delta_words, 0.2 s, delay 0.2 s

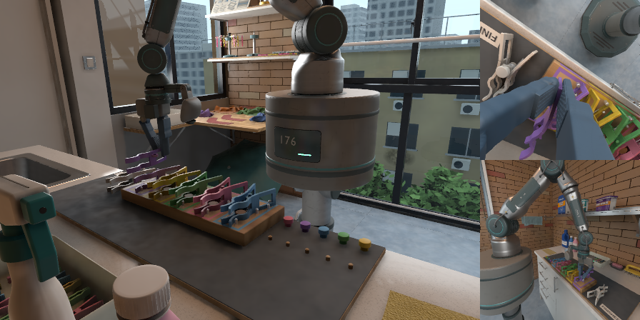R -223 231 889, 2 100 -1, 94 -2 -35, 4. Base. Camera 347, -1 28 96, 100 3 0

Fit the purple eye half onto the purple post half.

R right 3 down 10 near 1 close 4 B500500500
